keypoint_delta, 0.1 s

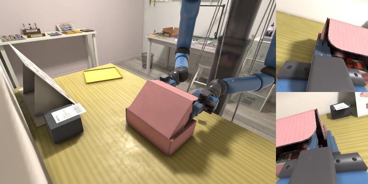R 61 359 595, -76 12 -63, -63 5 77, 27. L 199 357 443, -71 13 -70, -71 -5 71, 2. Base. Camera 467, 1 51 86, 100 -2 0

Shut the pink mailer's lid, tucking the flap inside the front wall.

R500498502501503499500503499 L500500500503501496497500503 B500500500
